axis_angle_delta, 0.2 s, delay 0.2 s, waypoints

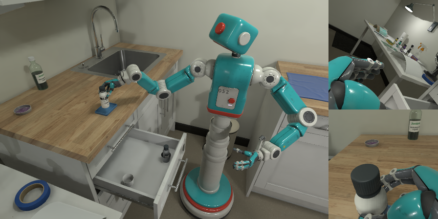R 320 -512 1010, 80 -16 -57, -20 -98 0, 29, tips 10 8 82, 16 47 83, 5 47 83, -7 27 39, -14 27 35. L 340 75 862, 10 -99 0, -99 -10 1, 63, tips 10 8 81, 14 -69 82, 3 -70 83, -8 -70 80, -19 -69 68. Camera 924 -5 1451, -77 -28 -58, -35 94 0

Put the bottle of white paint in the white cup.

right position: 3.2 8.7 1.0; rotation: -0.01 -0.27 -0.96 0.3; gripper: 1.5; thumb: 0.1 1.0 -0.1; index: -0.1 -0.4 -0.1; middle: 0.0 -0.6 -0.2; ring: 0.0 0.0 0.0; little: 0.0 0.0 0.0
left position: 0.0 0.0 0.0; rotation: -0.71 -0.68 -0.17 0.1
